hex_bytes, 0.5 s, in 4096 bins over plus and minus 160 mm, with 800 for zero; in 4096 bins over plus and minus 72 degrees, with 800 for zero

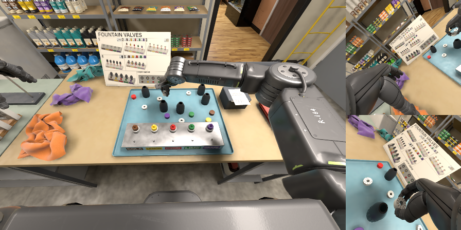R -36 418 454, 0 100 1, -45 0 89, 21, tips 13 22 104, 20 56 106, 5 55 105, -8 34 50, -18 34 45. L -408 221 245, 0 100 0, 3 0 -100, 81, tips 13 10 103, 18 -89 104, 3 -89 105, -11 -90 102, -24 -88 86. Base. Head -1 53. Camera 528, 0 80 60, 100 0 0

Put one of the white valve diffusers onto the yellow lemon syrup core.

BFF37F7F57FD80175AEC880080080080080080080080080080280B7DB7FA8117E2800800800800800800000800800800800800800800800800800800800800800800800800800800800
